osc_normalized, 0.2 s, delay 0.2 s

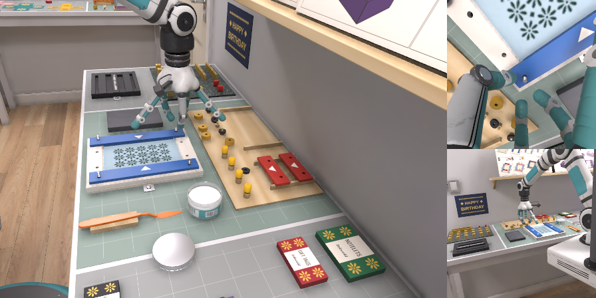R 592 5 55, 0 0 -100, 30 95 0, 33, tips 0 -24 147, 113 -37 129, 15 20 148, -14 20 147, -109 -35 132. Base. Camera 230 -668 462, 51 66 -55, 81 -58 6

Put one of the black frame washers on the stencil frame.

[0.043, -0.020, 0.019, 0.000, 0.000, 0.000, 0.66, 0.000, 0.016, -0.006, 0.000, 0.000, 0.000, -0.006, -0.010, -0.003, 0.006, -0.010, -0.003, 0.000, 0.000, 0.000, 0.000, 0.000, 0.000]
